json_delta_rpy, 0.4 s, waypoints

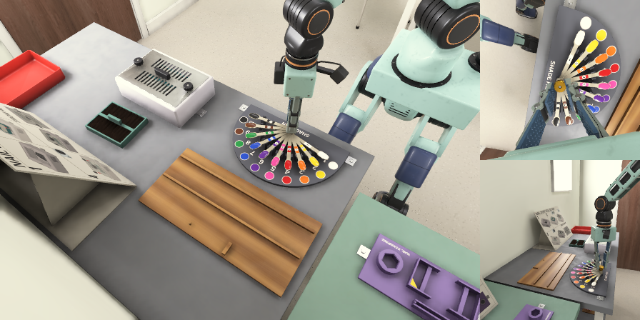R 365 -192 68, -1 1 -100, 86 50 0, 23. Base. Camera 860 30 667, -45 -35 -82, -59 81 -3

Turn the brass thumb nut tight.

{"arm": {"position": {"x": -0.3, "y": -0.1, "z": 0.2}, "rotation": {"roll": 0.0, "pitch": 0.0, "yaw": -14.9}, "grip": 0.00}, "base": {"forward": -0.1, "left": 0.2, "turn_left": 0.0}}
